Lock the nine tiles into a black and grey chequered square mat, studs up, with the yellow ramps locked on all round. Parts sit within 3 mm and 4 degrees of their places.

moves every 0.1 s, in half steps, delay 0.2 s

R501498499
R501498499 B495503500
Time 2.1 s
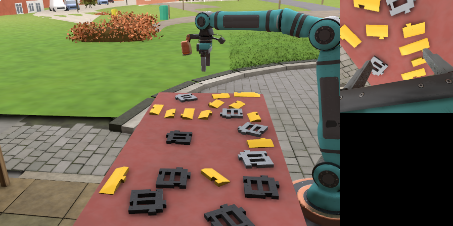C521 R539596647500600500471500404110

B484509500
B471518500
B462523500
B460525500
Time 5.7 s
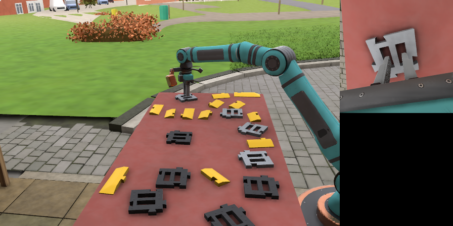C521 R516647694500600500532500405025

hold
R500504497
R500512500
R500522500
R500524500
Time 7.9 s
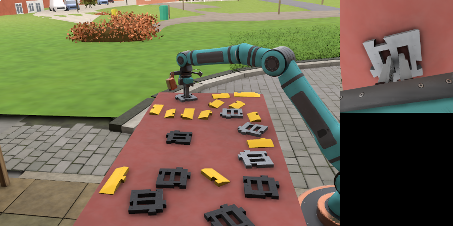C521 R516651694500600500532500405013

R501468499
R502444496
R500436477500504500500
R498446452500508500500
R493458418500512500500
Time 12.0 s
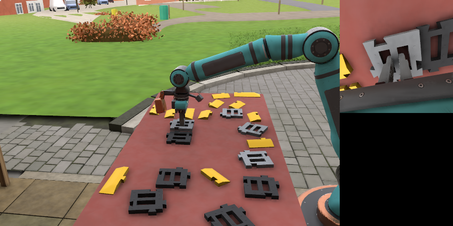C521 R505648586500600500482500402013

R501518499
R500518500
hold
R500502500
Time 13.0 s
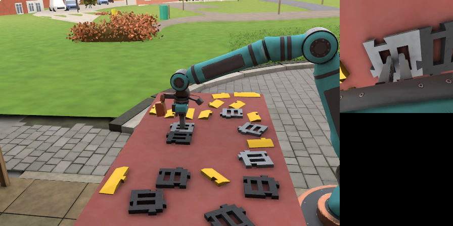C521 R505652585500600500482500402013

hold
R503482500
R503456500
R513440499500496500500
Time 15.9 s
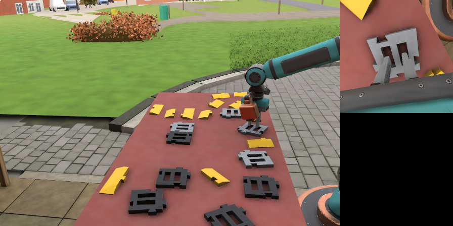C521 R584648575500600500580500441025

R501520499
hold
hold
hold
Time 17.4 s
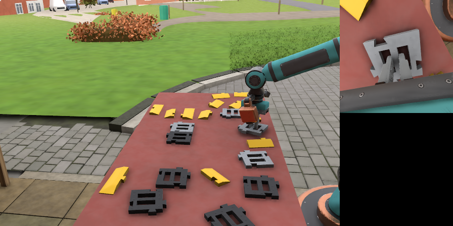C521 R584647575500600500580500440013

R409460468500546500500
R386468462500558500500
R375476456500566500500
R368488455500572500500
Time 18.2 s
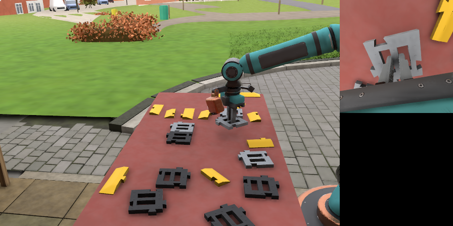C521 R552638565501600500534500406013

R388534461499564501500
R413536470499550501500
R438534479500538500500
R466522488
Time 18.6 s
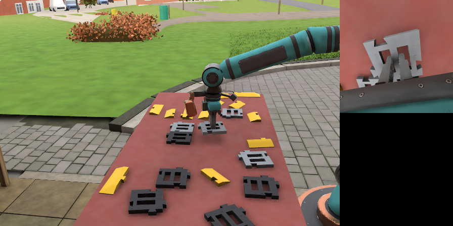C521 R532643558501600500496500400013

R483512494
R496502498500504503500
hold
hold
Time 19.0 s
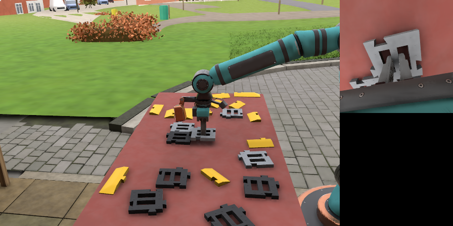C521 R526647556501600500483500401013

hold
R503500500
R504502502
R504504502
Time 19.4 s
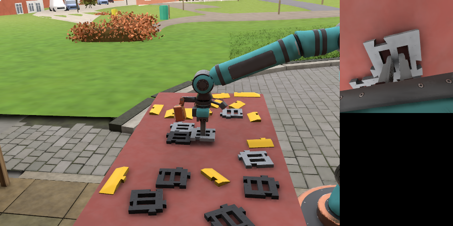C521 R526647556500600500482500402013

R501506501
R499506499
R497506497
R499508499
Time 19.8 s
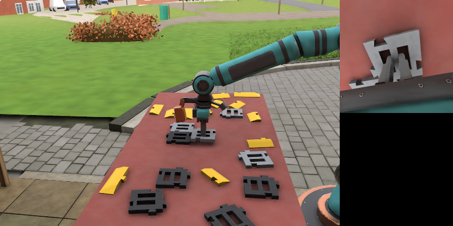C521 R526648556500600500482500402013

R501514499
R503518500
R503518500
hold
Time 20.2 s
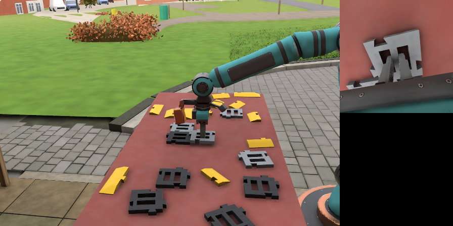C521 R525650556500600500482500402013

R501500501
hold
R500498500500500500500
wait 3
R503498500500500500512
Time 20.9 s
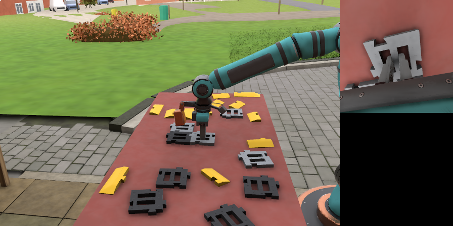C521 R525652556500600500482500402013

hold
hold
hold
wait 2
R500494500
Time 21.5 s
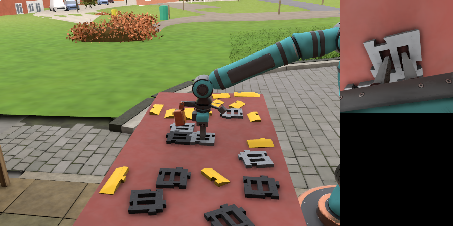C521 R526652556500600500482500402025

R500470500
R503446497
R514438486
R532444470500498500500
R553454446500496500500
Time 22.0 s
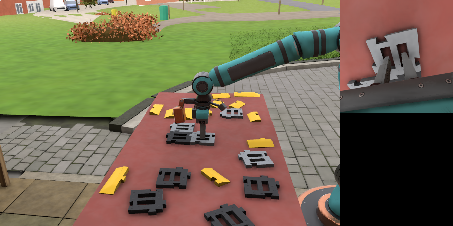C521 R526647556500600500482500402025

R574460427500494500500
R590468409500494500500
R598476397500492500500
R604488392499490499500
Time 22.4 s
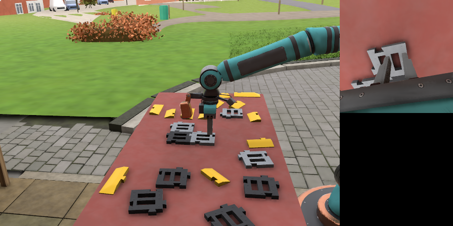C521 R535639545500600500485500401025

R607498389499488499500
R607510389499486499500
R606518390500486500500
R600528399500486500500
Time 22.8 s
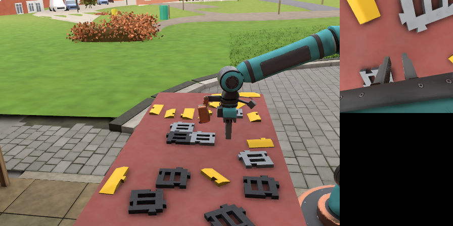C521 R552639528500600500491500400025

R590534409497486500500
R571536429497488500500
R551534449497490500500
R532524470
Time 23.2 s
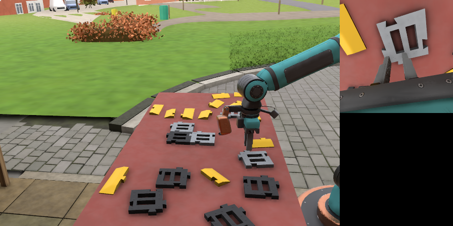C521 R565643514500600501498501400025

R516514485
hold
hold
hold
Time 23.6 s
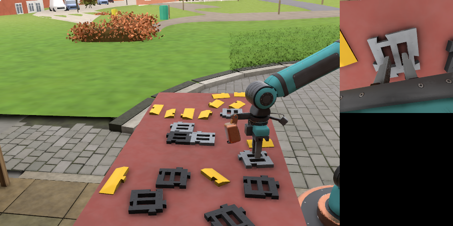C521 R570647509500600500501500400025

R501506501
R501514501
R501522501
R501524499
R501520499
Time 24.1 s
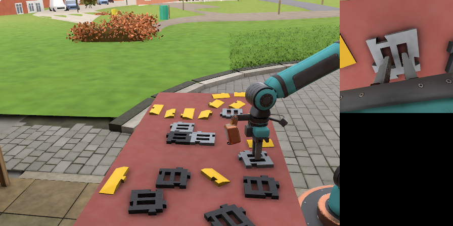C521 R570648509500600500501500400025

hold
hold
R501500501
R501500501500500500475
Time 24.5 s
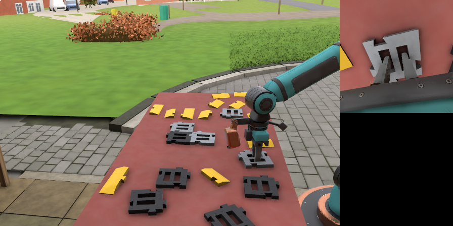C521 R570652508500600500501500400025

hold
R503498500
hold
hold
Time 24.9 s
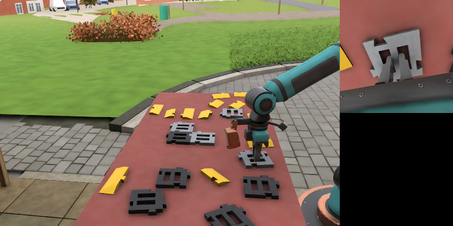C521 R570652509500600500501500400013

hold
R501470501
R499446501500502500500
R483436508
R461444515500506500500
R430456525500508500500
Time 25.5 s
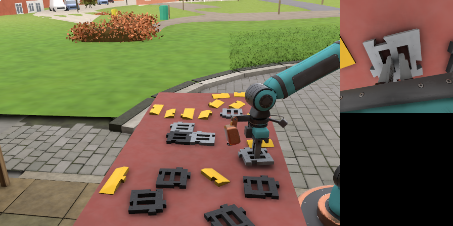C521 R569646509500600500501500400013

R403464535500510500500
R382470544500512500500
R367476550501512501500
R360484554501512501500
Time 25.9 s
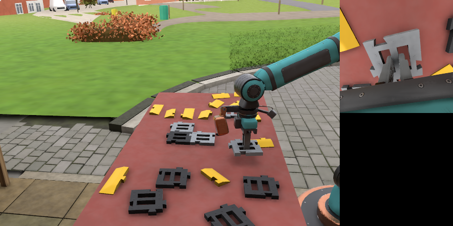C521 R555640514500600499496499400013

R357490554501512501500
R357498554501510501500
R357506554501510501500
R356514552501508501500
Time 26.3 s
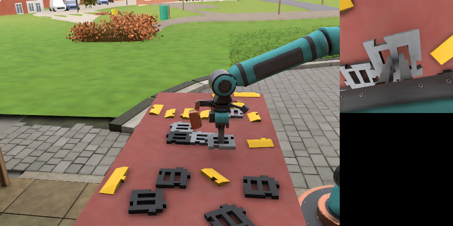C521 R533638522500600500489500401013

R357520554500508500500
R367528550500506500500
R382532544500506500500
R409532535
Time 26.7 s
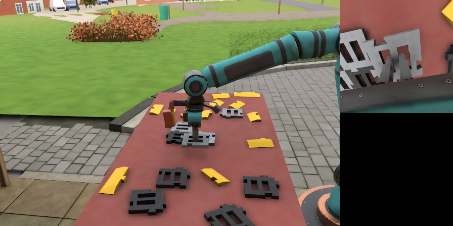C521 R513641530501600500485500401013

R434530524
R463520516500502503500
hold
hold
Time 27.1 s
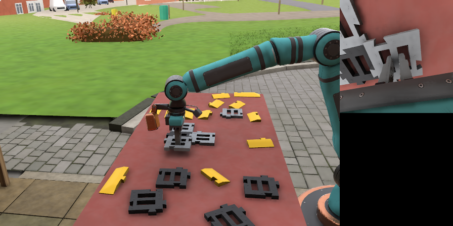C521 R498646535501600500483500401013

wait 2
R501498499
R501500499
R501504499
R503506500
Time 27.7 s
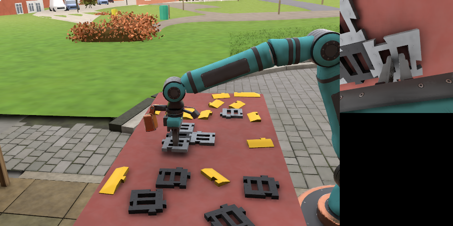C521 R496647536500600500482500402013

R501506501
R500504503
R500508503
R501512504
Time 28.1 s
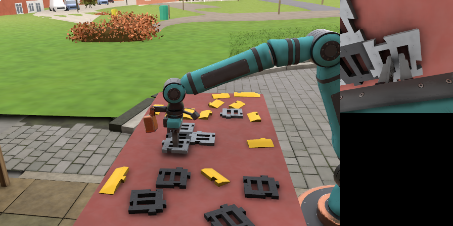C521 R496648536500600500482500402013

R501518501
R504518502
hold
R503502500
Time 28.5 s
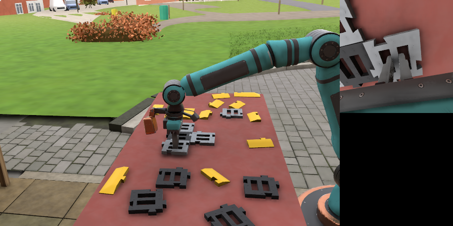C521 R496651536500600500482500402013

hold
hold
R501500501500500500512
hold
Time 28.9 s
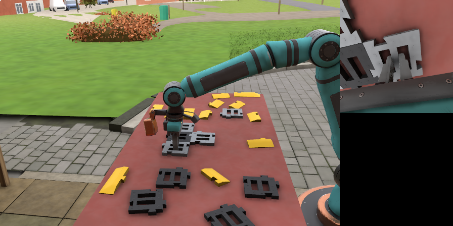C521 R496652536500600500482500402013

R501498501
hold
R503482500
R503456500
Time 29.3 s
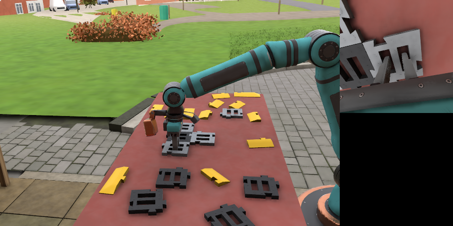C521 R496652536500600500482500402025

R506440489500502500500
R512442469500508500500
R521454438500518500500
R532464406500526500500
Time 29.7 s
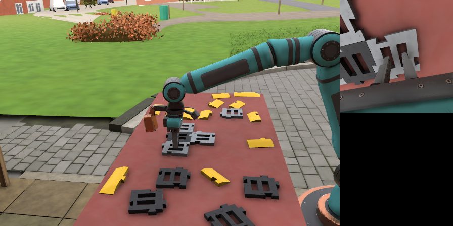C521 R497645534500600500481500402025

R542470376500534500500
R548472357500538500500
R551476345500542500500
R551482340500542500500
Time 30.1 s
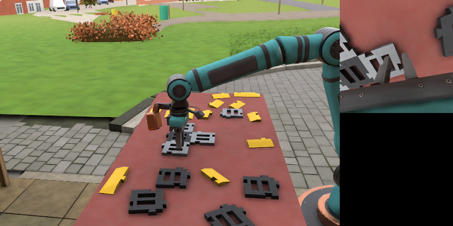C521 R502640517500600500465500406025

R553488338500544500500
R554492337499544501500
R556496338497544500500
R554500337497542500500
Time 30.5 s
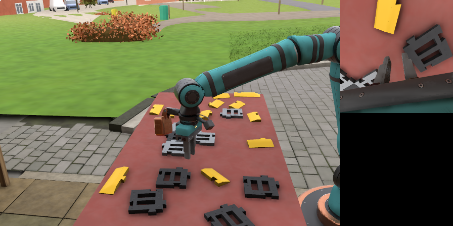C521 R510638491500600501444501417025

R553504338499542499500
R554510337499542499500
R554514337499544499500
R554518337499544501500
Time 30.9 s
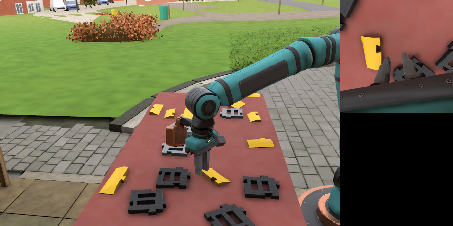C521 R517639468500600501428500431025

R551522343499542501500
R547526355499538501500
R541528381499532499500
R530528410499524499500
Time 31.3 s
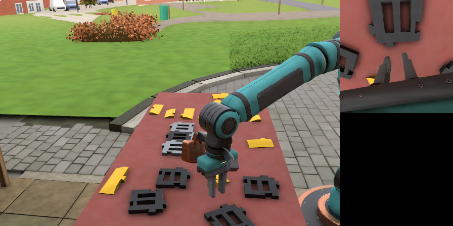C521 R526643440499600501412500452025

R521522441499516499500
hold
hold
hold
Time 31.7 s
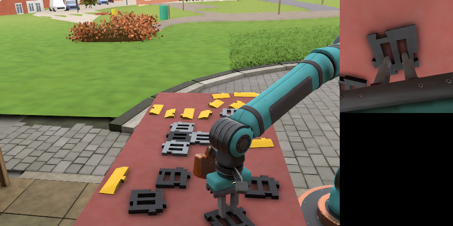C521 R529647428500600501407500462025

R503498500
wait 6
R503504503
R503514503499502501500
R503522503
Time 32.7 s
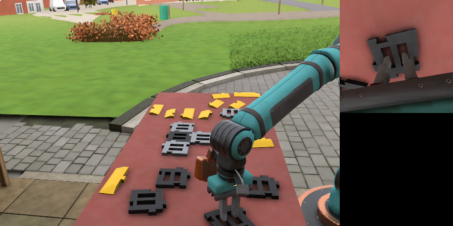C521 R529647427500600500407500463025

R503524503
R501518501
hold
hold
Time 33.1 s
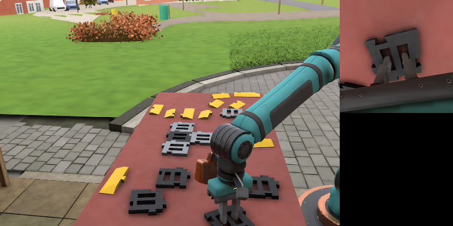C521 R530651427500600500407500463025

hold
R504498502500500500475
hold
hold
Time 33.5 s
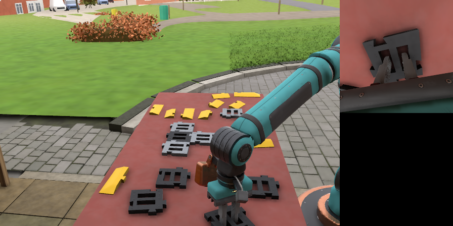C521 R529652427500600500407500464022

hold
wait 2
R501470501
R501446504
R500436520500494500500
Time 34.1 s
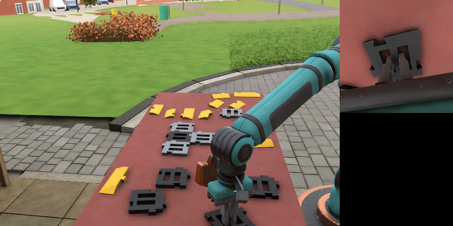C521 R530652427500600500407500464013

R498444544500486500500
R494458578500476500500
R492464607500468500500
R490470631500462500500
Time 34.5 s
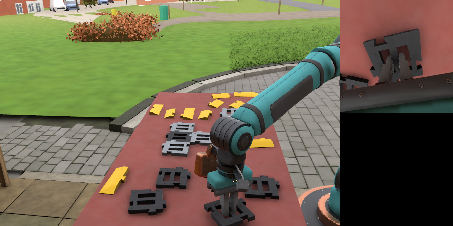C521 R529644431500600500409500460013

R490474645501458501500
R488480653501456501500
R488484658501456501500
R488488658501456501500
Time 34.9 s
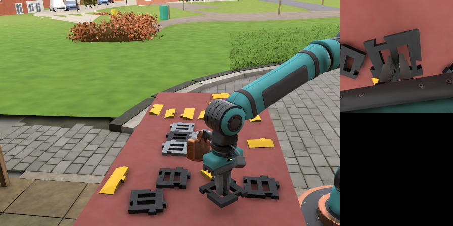C521 R528639451500600499419500441013

R488494658501456501500
R488498658501456501500
R488502658503456500500
R488506658501458499500
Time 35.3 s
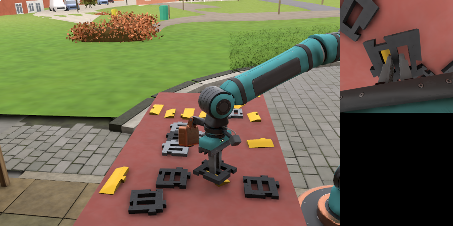C521 R525638476500600499436499423013

R488510658500458500500
R488516658500458500500
R487520657501458501500
R488526647501462501500
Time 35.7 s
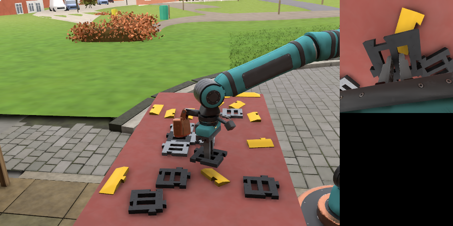C521 R523640501500600499456499410013

R490528631501466501500
R494528603501472501500
R494524575503480500500
R496516545
